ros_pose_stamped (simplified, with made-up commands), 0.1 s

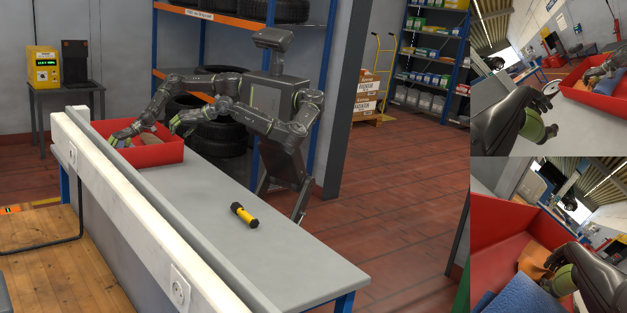R 576 -471 882, 37 -9 -93, 90 -20 38, 20, tips 15 29 125, 21 64 125, 4 64 125, -12 65 122, -28 67 109. L 567 -102 1080, 8 -41 -91, -60 70 -37, 32, tips 15 -24 124, 21 -70 125, 4 -70 125, -13 -71 121, -27 -73 109. Base. Camera 1909 1077 1670, -78 -52 -36, -58 81 8
right_pose: {position: {x: 0.5765, y: -0.4710, z: 0.8816}, orientation: {x: 0.767, y: 0.613, z: 0.118, w: 0.153}}
right_gripper: {position: 0.0204}
right_thumb: {thumb_x: 0.0148, thumb_y: 0.0288, thumb_z: 0.1245}
right_index: {index_x: 0.0210, index_y: 0.0643, index_z: 0.1252}
right_middle: {middle_x: 0.0039, middle_y: 0.0643, middle_z: 0.1251}
right_ring: {ring_x: -0.0124, ring_y: 0.0648, ring_z: 0.1217}
right_little: {little_x: -0.0278, little_y: 0.0667, little_z: 0.1090}
left_pose: {position: {x: 0.5672, y: -0.1024, z: 1.0801}, orientation: {x: 0.320, y: -0.923, z: 0.212, w: 0.032}}
left_gripper: {position: 0.0316}
left_thumb: {thumb_x: 0.0146, thumb_y: -0.0239, thumb_z: 0.1239}
left_index: {index_x: 0.0209, index_y: -0.0705, index_z: 0.1255}
left_middle: {middle_x: 0.0039, middle_y: -0.0705, middle_z: 0.1251}
left_ring: {ring_x: -0.0125, ring_y: -0.0711, ring_z: 0.1214}
left_little: {little_x: -0.0273, little_y: -0.0729, little_z: 0.1090}
base: {forward: 0.0000, left: 0.0000, turn_left: 0.000}

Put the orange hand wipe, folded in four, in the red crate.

right_pose: {position: {x: 0.5737, y: -0.4684, z: 0.8856}, orientation: {x: 0.772, y: 0.616, z: 0.098, w: 0.122}}
right_gripper: {position: 0.0237}
right_thumb: {thumb_x: 0.0148, thumb_y: 0.0268, thumb_z: 0.1245}
right_index: {index_x: 0.0209, index_y: 0.0658, index_z: 0.1255}
right_middle: {middle_x: 0.0039, middle_y: 0.0663, middle_z: 0.1251}
right_ring: {ring_x: -0.0124, ring_y: 0.0660, ring_z: 0.1216}
right_little: {little_x: -0.0270, little_y: 0.0684, little_z: 0.1090}
left_pose: {position: {x: 0.5673, y: -0.1022, z: 1.0800}, orientation: {x: 0.320, y: -0.923, z: 0.212, w: 0.032}}
left_gripper: {position: 0.0314}
left_thumb: {thumb_x: 0.0147, thumb_y: -0.0237, thumb_z: 0.1239}
left_middle: {middle_x: 0.0040, middle_y: -0.0705, middle_z: 0.1251}
left_little: {little_x: -0.0273, little_y: -0.0730, little_z: 0.1090}
